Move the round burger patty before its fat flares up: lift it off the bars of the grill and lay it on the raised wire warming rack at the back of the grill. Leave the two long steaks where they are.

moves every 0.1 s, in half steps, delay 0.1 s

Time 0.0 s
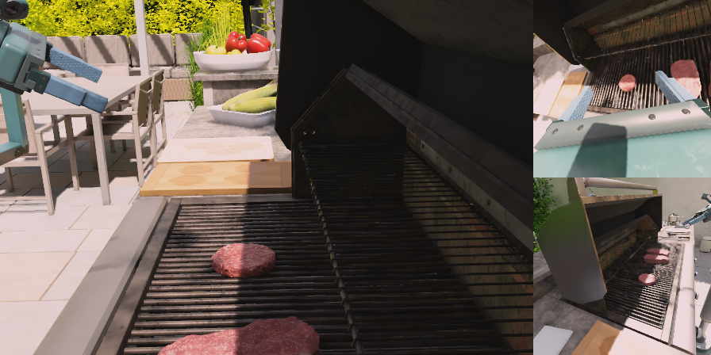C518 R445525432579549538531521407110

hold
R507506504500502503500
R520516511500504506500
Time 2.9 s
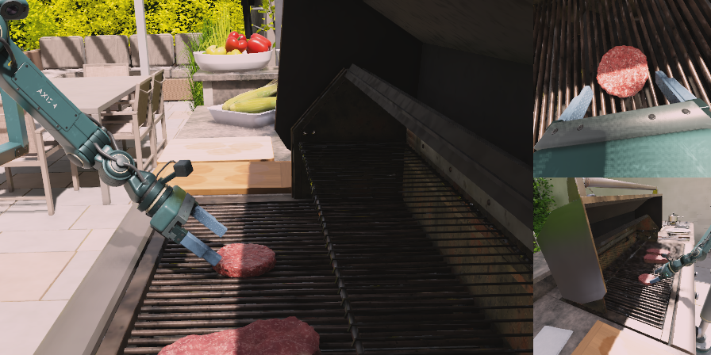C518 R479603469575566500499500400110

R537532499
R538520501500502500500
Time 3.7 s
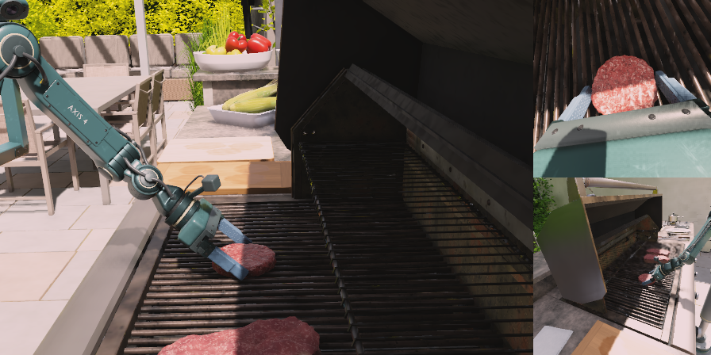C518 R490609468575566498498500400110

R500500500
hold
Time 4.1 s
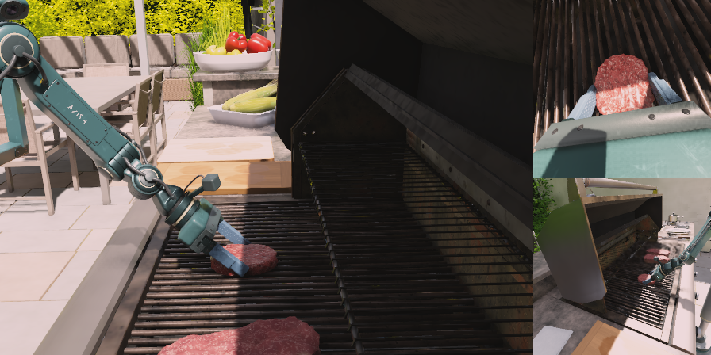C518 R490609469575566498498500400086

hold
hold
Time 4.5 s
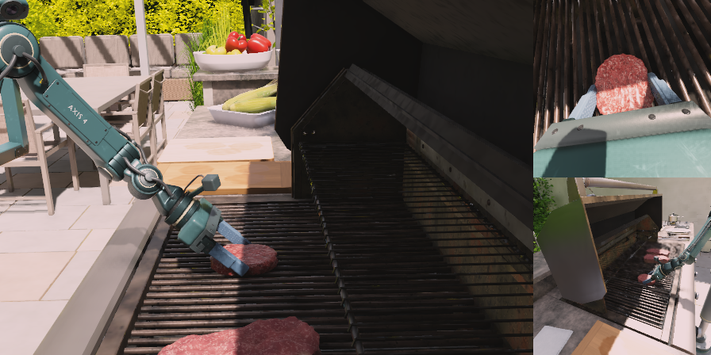C518 R490609469575566498498500400085

R500476500
R501450499
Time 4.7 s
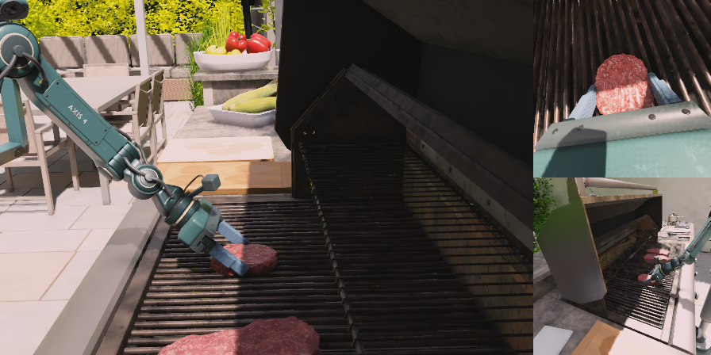C518 R490609468575566498498500400085

R510416493500502500500
R518400484500506500500
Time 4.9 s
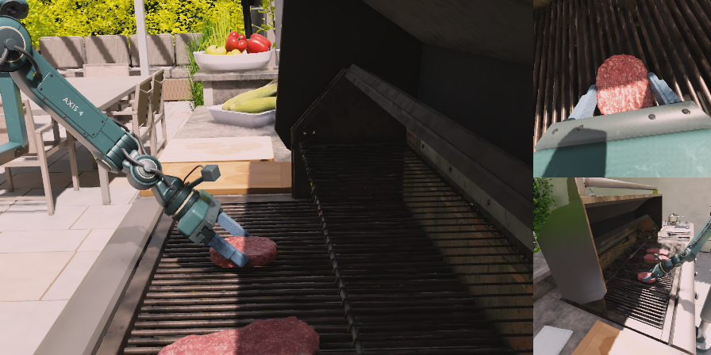C518 R490603468575566498498500400084

R528390474500508497500
R532390467500510497500
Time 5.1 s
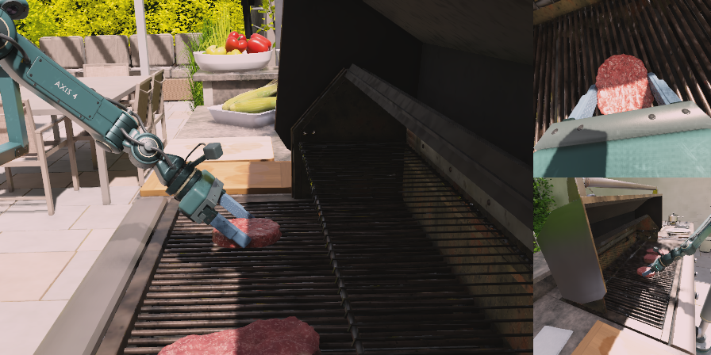C518 R492595467575566497496500400084

R537390461500510497500
R537394464500510497500
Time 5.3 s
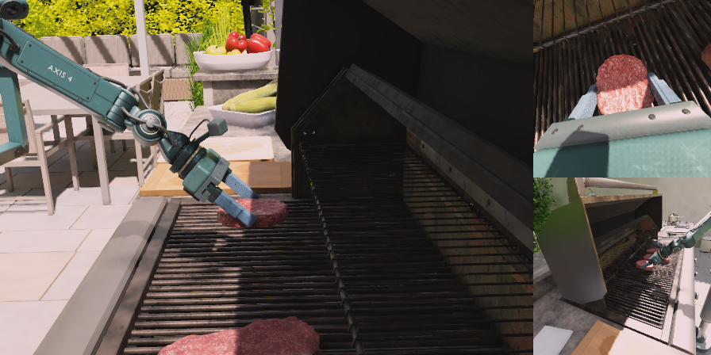C518 R496581463576565494492500400084

R535406467499510499500
R526420473499508499500
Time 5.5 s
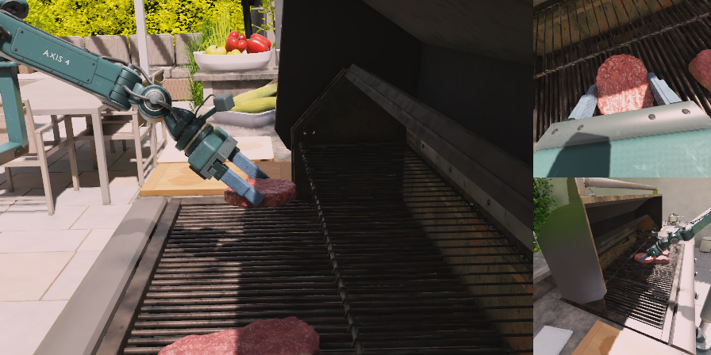C518 R499573460576565492489500401084

R515452484500506500500
R506480494
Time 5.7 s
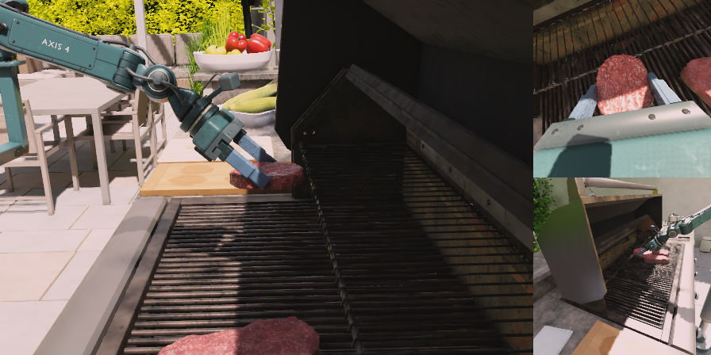C518 R502564457575565489486500401084

hold
hold
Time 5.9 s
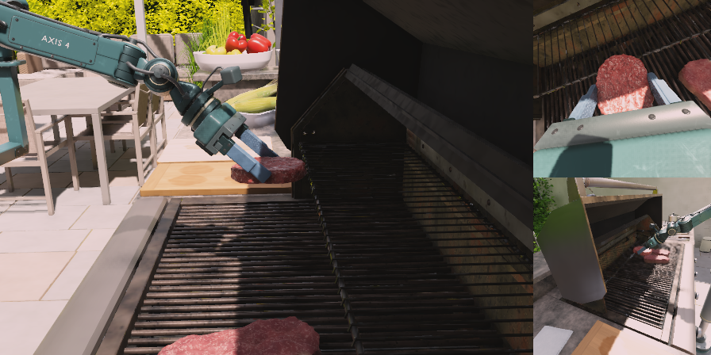C518 R502562456575565488485500401084

hold
R522500488500502497500
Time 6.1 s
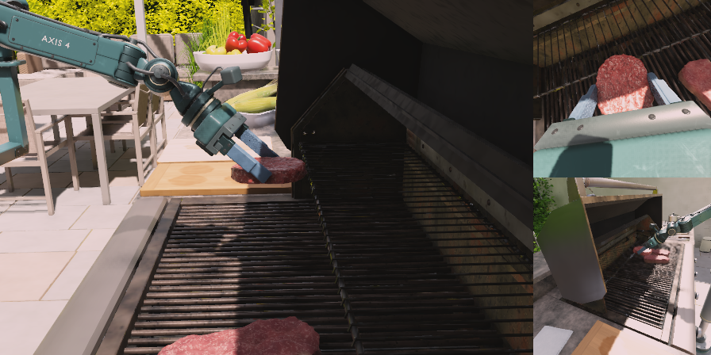C518 R502563456575565488485500401084

R549502475
R574502460500504497500
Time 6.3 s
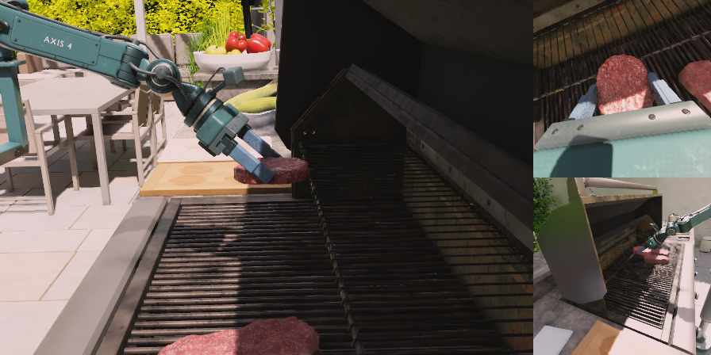C518 R505563455576564488484500401084

R584502456500506497500
R591500451498508496500
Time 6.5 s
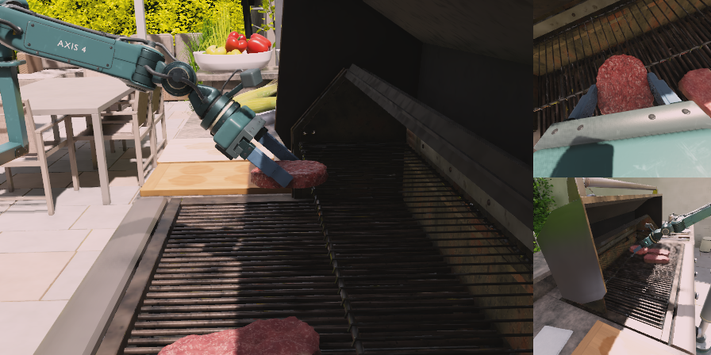C518 R513563451576564487483500401084

R591502451498506496500
R584506456500506497500
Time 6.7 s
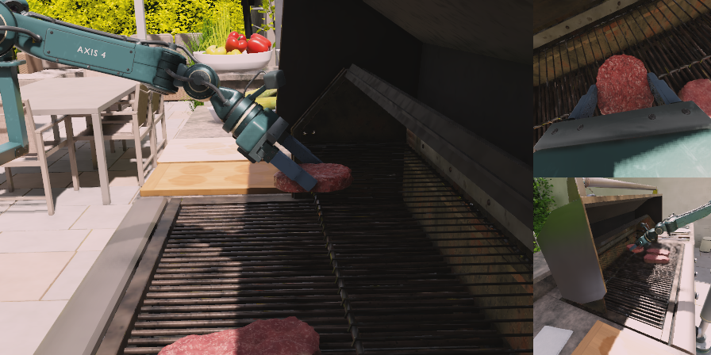C518 R520563447576563485481500402084

R576510462500506497500
R557518475
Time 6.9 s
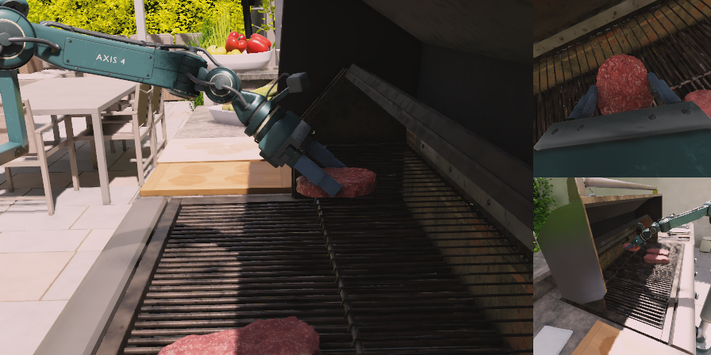C518 R530564442576563483478500402084

R542526485
R527530495
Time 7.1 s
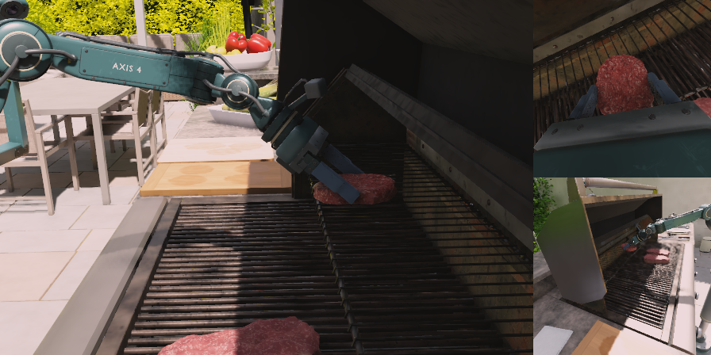C518 R536566439576562482477500403084

R518528498499500499526
R508518500
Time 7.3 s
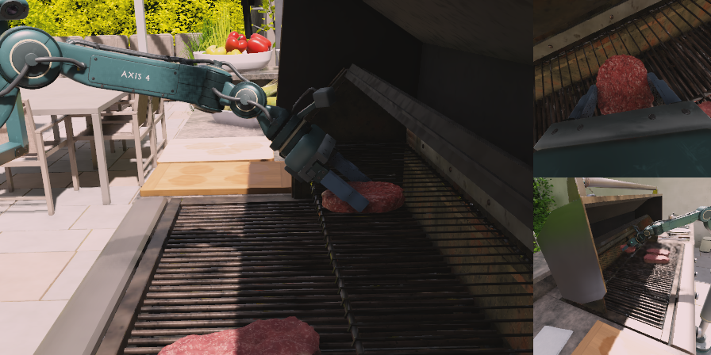C518 R538569439576562482477500403084

hold
hold
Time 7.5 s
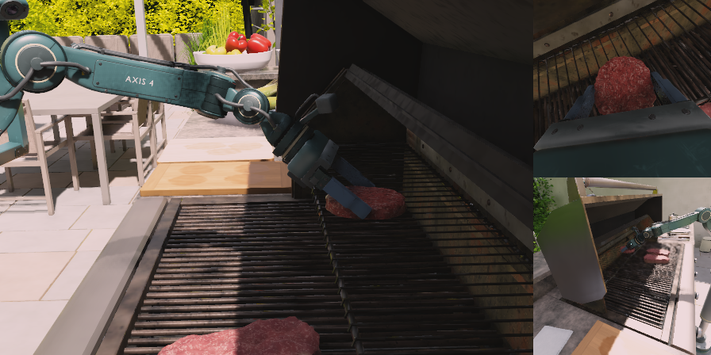C518 R539571439577562482477499403095

R500502500
hold
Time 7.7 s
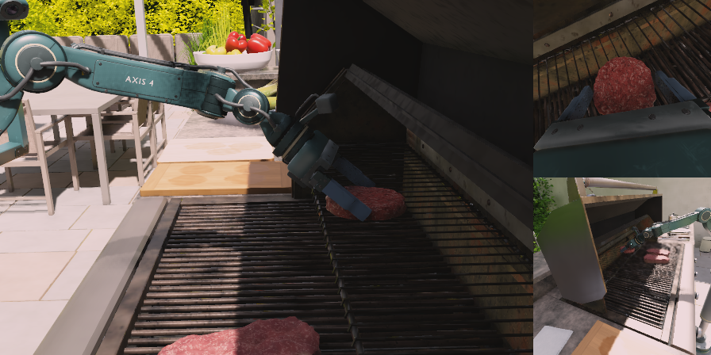C518 R539571439577562482477499403110

hold
R482482505
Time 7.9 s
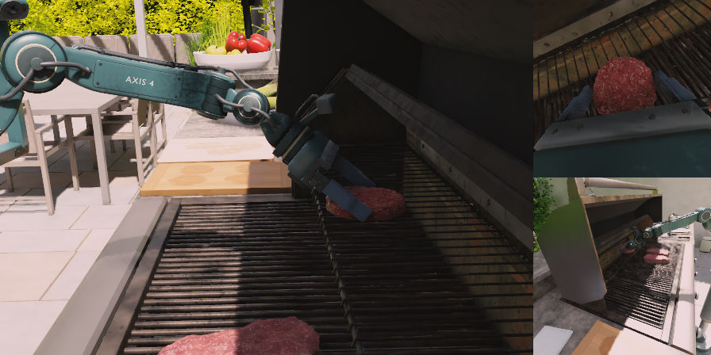C518 R539571439577562482477499403110

R462464508
R437452511
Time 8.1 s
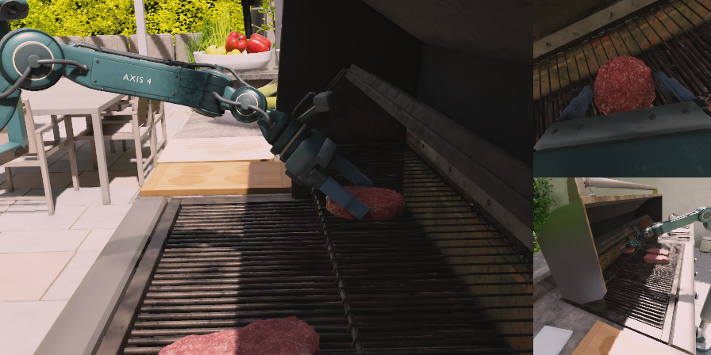C518 R537569439577561482477499403110

R421456510
R405456509
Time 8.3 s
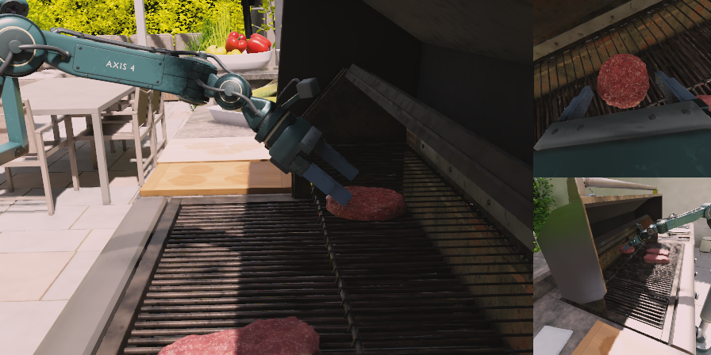C518 R533565440577561482477499403110

R401458508
R410464508
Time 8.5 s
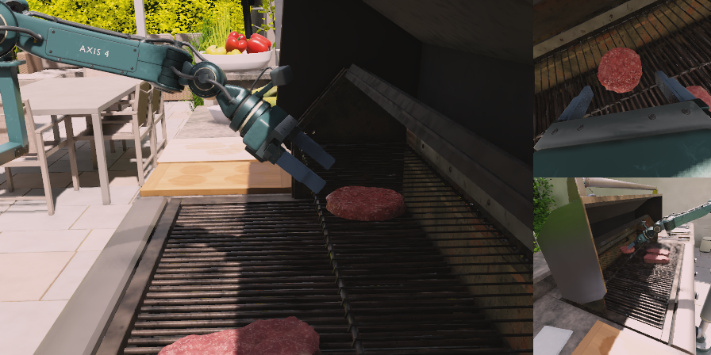C518 R523561441577561482477499403110

R427472504
R456484502
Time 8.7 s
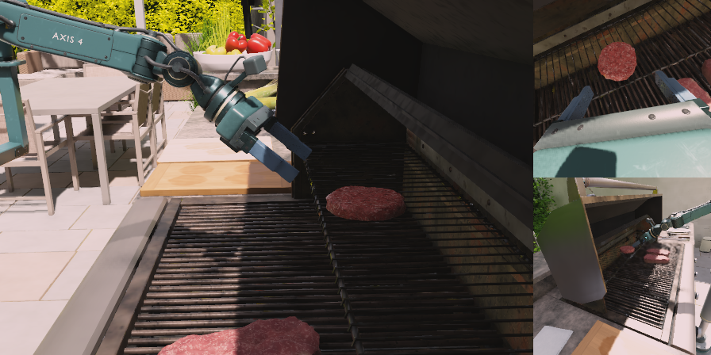C518 R512556442577561482477499403110

hold
R497500500
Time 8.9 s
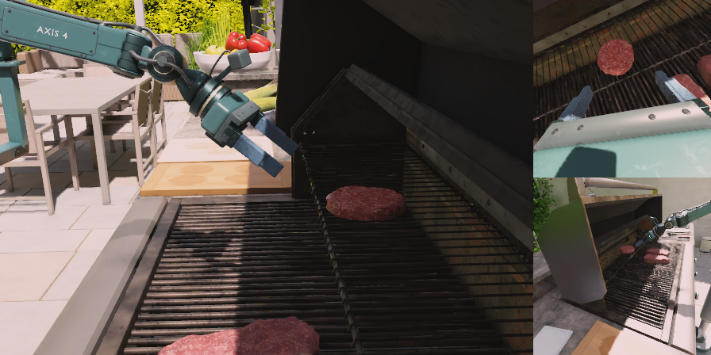C518 R508555442577561482477499403110

hold
hold
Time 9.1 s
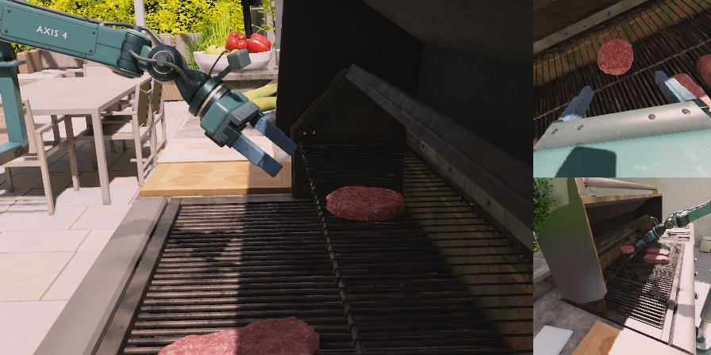C518 R508555442577561482477499403110

hold
hold
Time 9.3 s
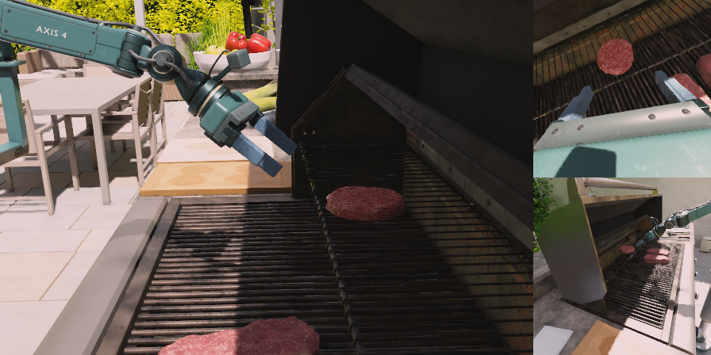C518 R508555442577561482477499403110

hold
hold
